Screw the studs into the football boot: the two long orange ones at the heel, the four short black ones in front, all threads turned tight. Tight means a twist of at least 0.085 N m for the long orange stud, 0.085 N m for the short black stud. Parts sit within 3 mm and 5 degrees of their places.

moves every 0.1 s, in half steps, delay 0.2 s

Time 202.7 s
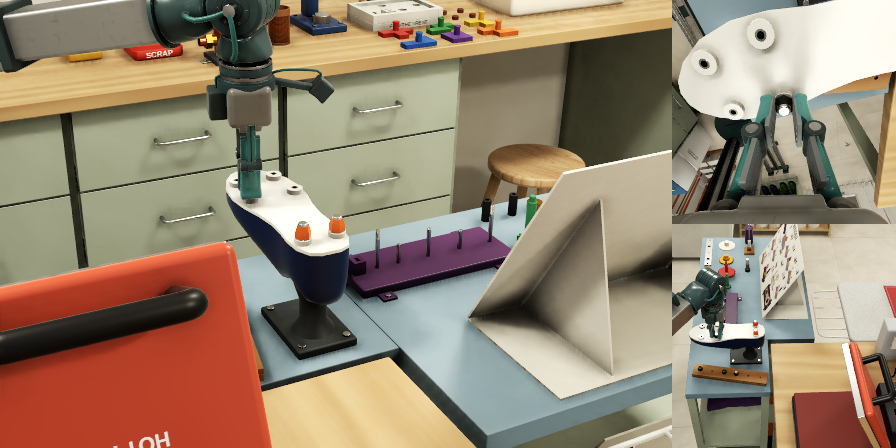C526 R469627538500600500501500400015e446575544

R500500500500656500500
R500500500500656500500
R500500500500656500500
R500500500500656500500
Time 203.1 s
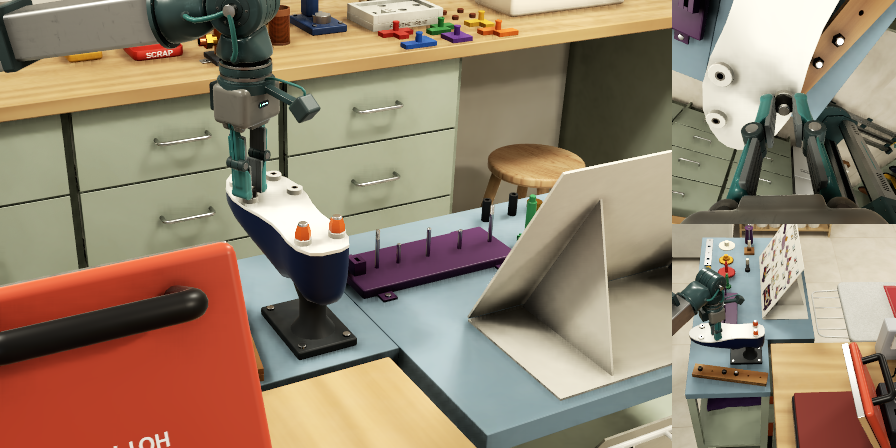C526 R469627538500600500427500432015e446575544

R500500500500656500500
R500500500500656500500
R500500500500656500500
R500500500500656500500
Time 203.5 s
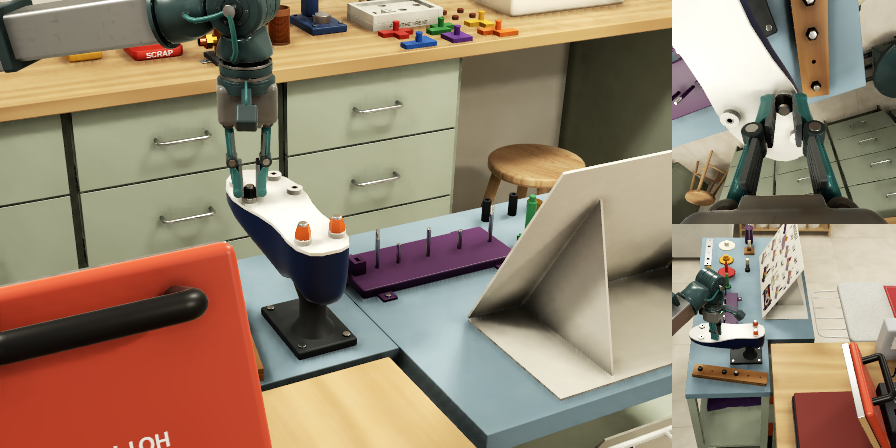C526 R469627538500600500400500509015e446575544

R500500500500656500500
R500500500500656500500
R500500500500656500500
R500500500500648500500
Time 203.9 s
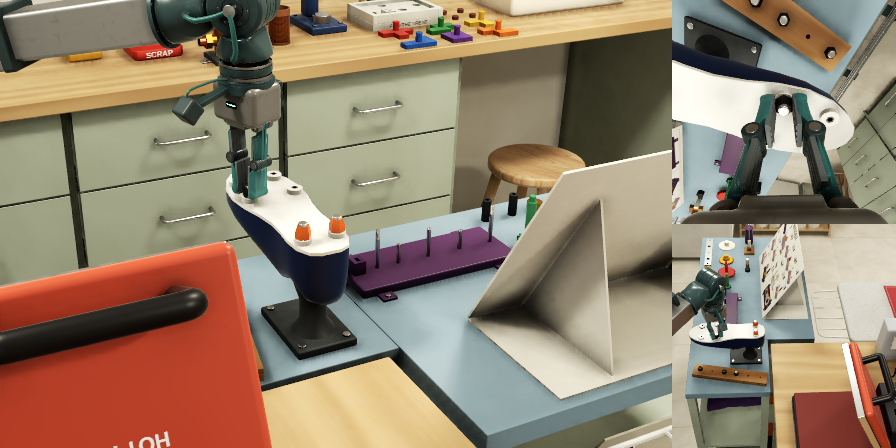C526 R469627538500600500439500579015e446575544

R500500500500610500500
hold
hold
hold
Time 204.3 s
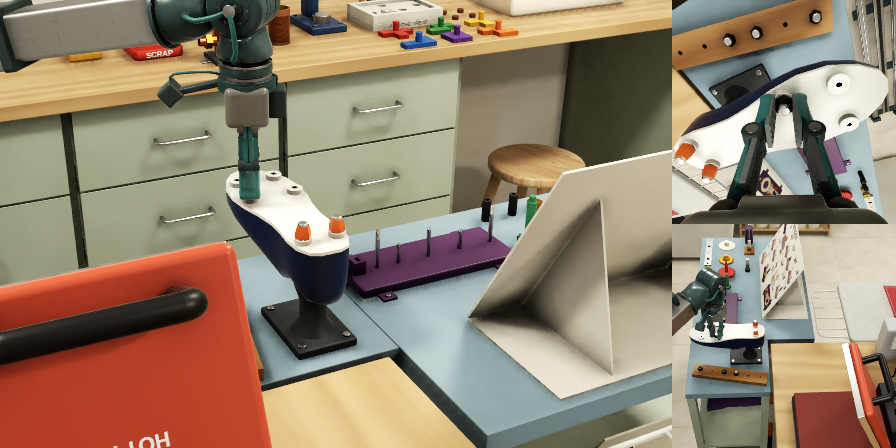C526 R469627538500600500500500600015e446575544

hold
hold
R500500500500500500510
hold
hold
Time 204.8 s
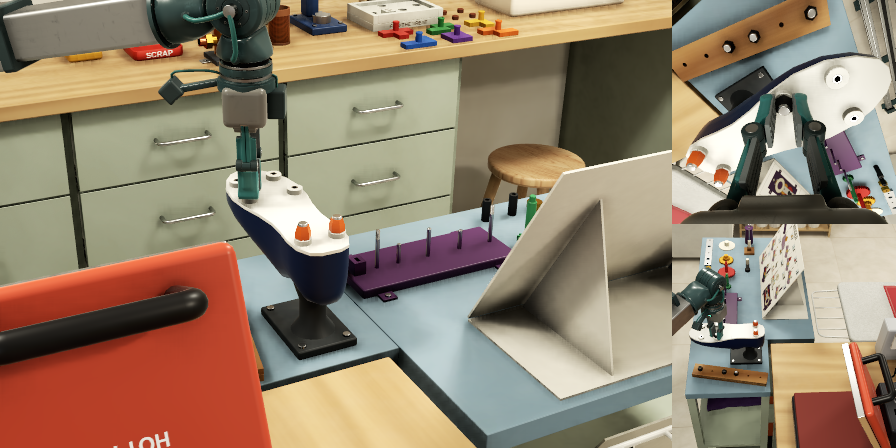C526 R469627538500600500504500600015e446575544

hold
R500500500500496500500
R500500500500474500500
R500500500500444500500
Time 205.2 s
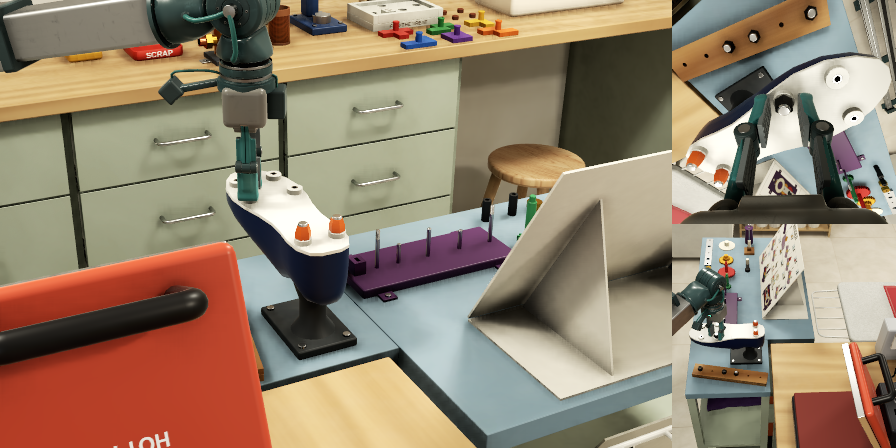C526 R469627538500600500504500600026e446575544

R500500500500406500500
R500500500500376500500
R500500500500358500500
R500500500500348500500
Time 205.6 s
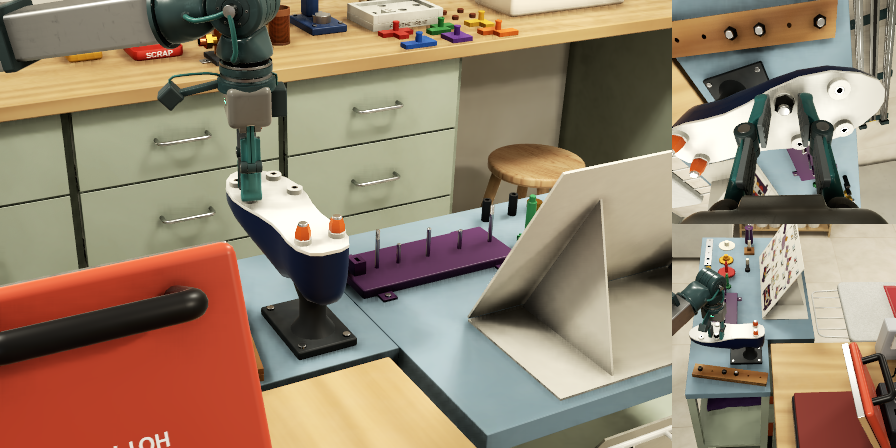C526 R469627538500600500465500594026e446575544

R500500500500346500500
R500500500500344500500
R500500500500344500500
R500498500500344500500
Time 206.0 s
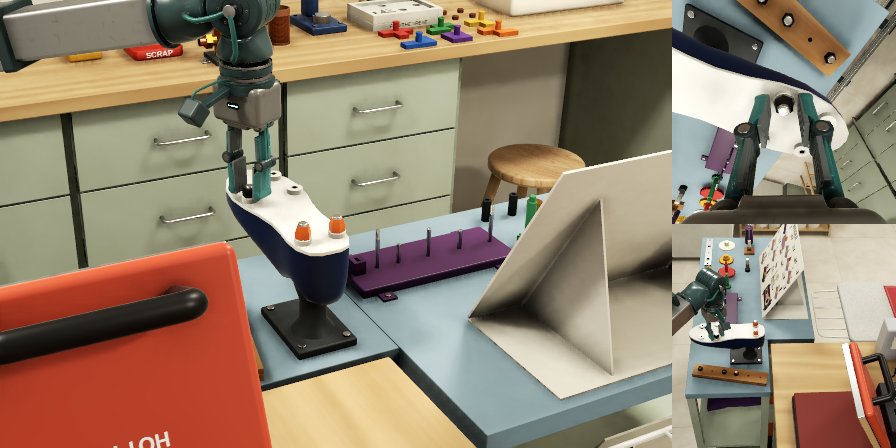C526 R469627538500600500408500539026e446575544

R500498500500344500500
R500500500500344500500
R500500500500344500500
R500500500500344500500
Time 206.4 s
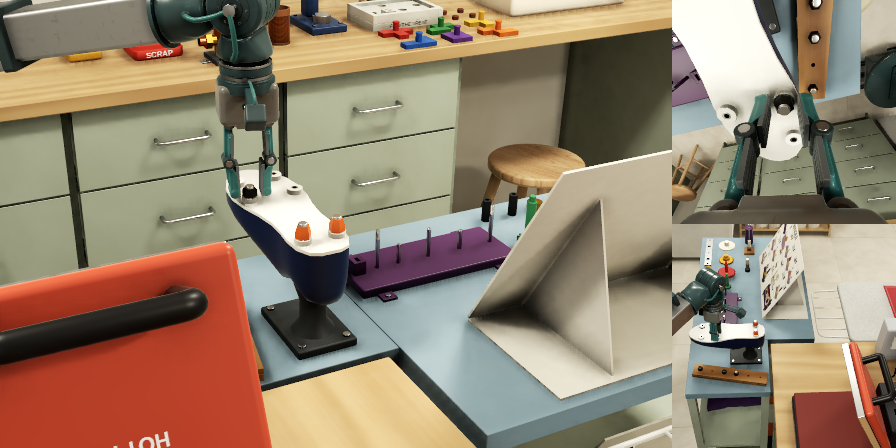C526 R469627538500600500409500458026e446575544

R500500500500344500500
R500500500500344500500
R500500500500344500500
R500500500500344500500
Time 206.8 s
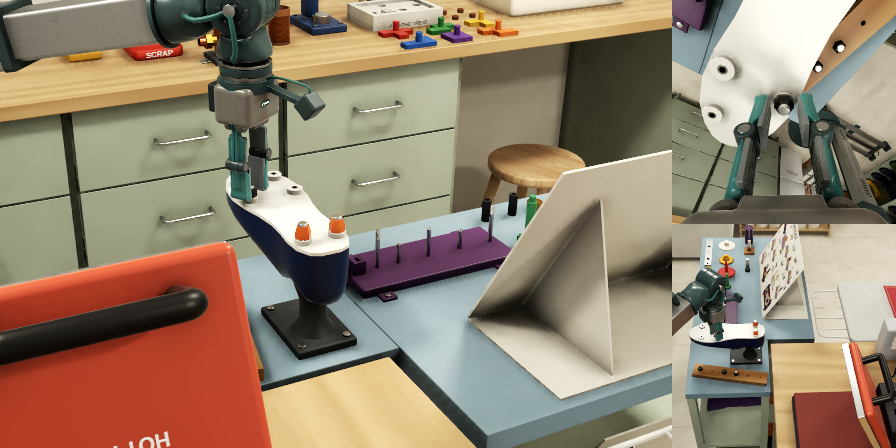C526 R469627538500600500470500404026e446575544

R500500500500346500500
R500500500500346500500
R500500500500344500500
R500500500500344500500
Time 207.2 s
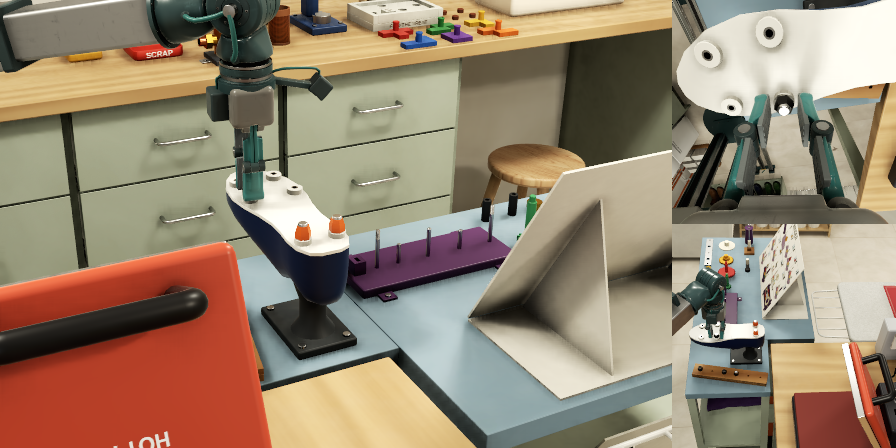C526 R469627538500600500550500414026e446575544

R500500500500344500500
R500500500500344500500
R500500500500344500500
R500500500500352498500
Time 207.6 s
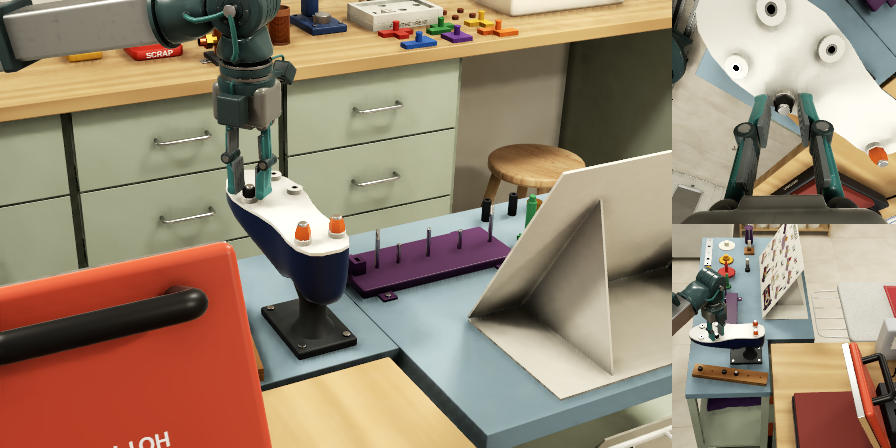C526 R469627538500600500598500479026e446575544

R500500500500390498500
hold
hold
R500500500500492500500
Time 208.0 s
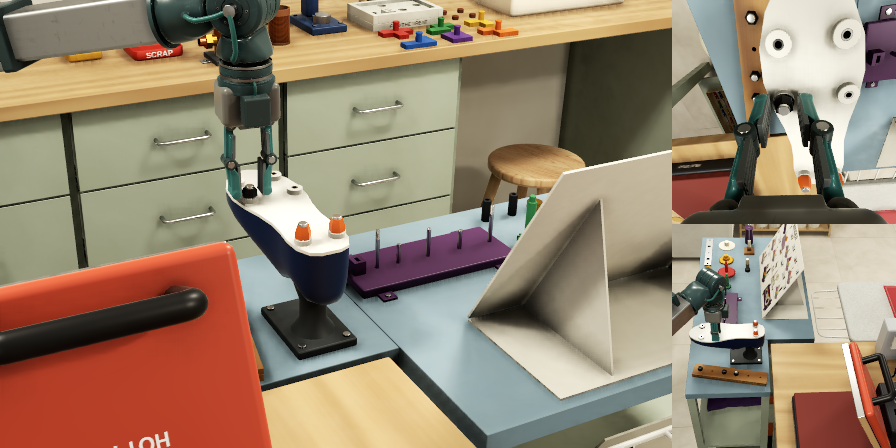C526 R469627538500600500590500543026e446575544

hold
hold
R500500500500500500474
hold
hold
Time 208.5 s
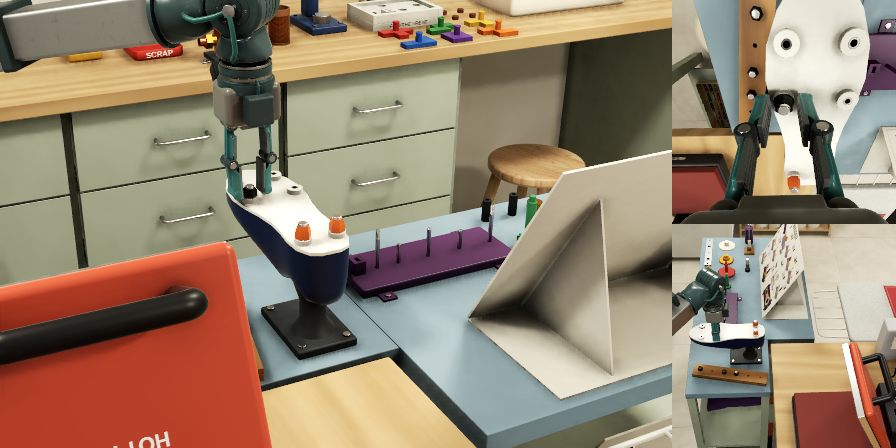C526 R469627538500600500589500546026e446575544

hold
hold
hold
R500500500500504500500
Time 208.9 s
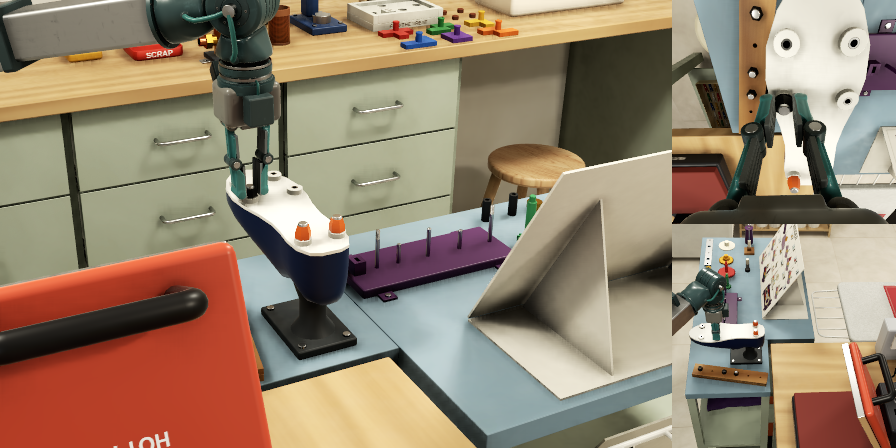C526 R469627538500600500589500546016e446575544

R500500500500526500500
R500500500500556500500
R500500500500590500500
R500500500500616500500
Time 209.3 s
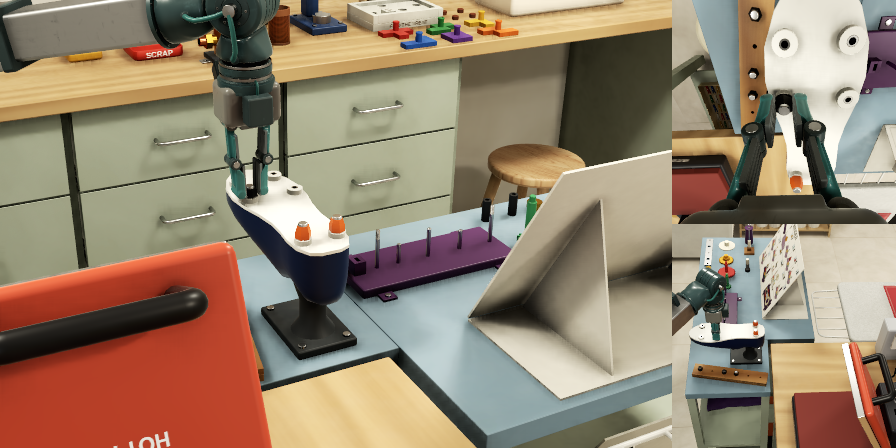C526 R469627538500600500593500537015e446575544

R500500500500630500500
R500500500500638500500
R500500500500640500500
R500500500500642500500
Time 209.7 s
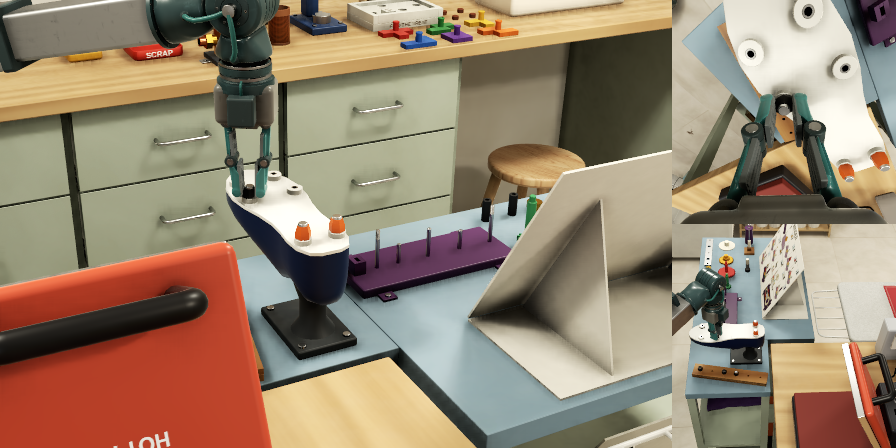C526 R469627538500600500597500474015e446575544

R500500500500640500500
R500500500500640500500
R500500500500640500500
R500500500500642500500
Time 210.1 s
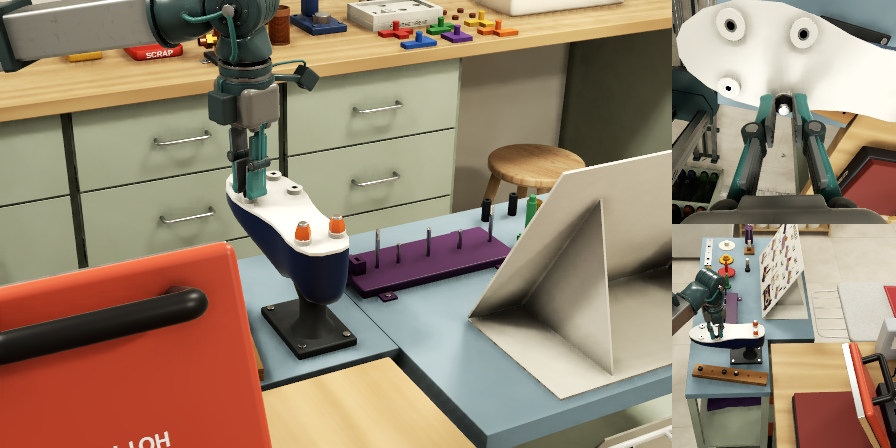C526 R469627538500600500553500415015e446575545

R500500500500642500500
R500500500500642500500
R500500500500640500500
R500500500500640500500
